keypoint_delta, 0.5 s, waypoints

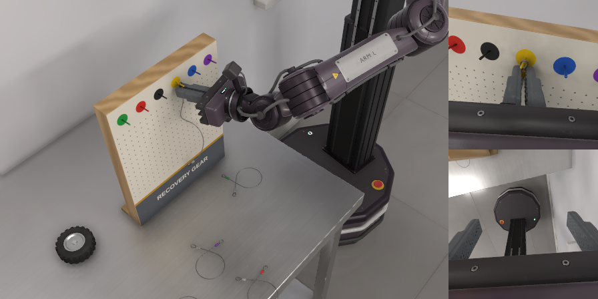R -106 498 1081, 0 100 0, -63 0 78, 110. L -120 711 788, -85 17 51, 51 0 86, 4. Camera 1045, -4 75 66, 100 5 0

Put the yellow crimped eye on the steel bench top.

R500500500501500500501500500 L525494484501511496505511504
